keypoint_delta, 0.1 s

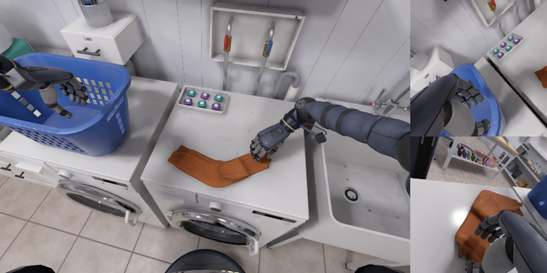R 228 649 384, -5 100 -3, -90 -6 -43, 48, tips 15 15 124, 21 78 126, 4 79 125, -13 78 121, -28 80 110. L -331 360 355, 0 100 0, -34 0 -94, 32, tips 15 -23 124, 21 -70 125, 4 -70 125, -12 -71 122, -27 -73 109. Base. Head 0 54. Camera 767, 0 81 59, 100 0 0

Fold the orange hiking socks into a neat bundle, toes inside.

R500513500496499499504500503t500502500i500498500m500498500r500498500l500499500 L500500500499500496502500504t500500500m500500500l500500500 B500500500
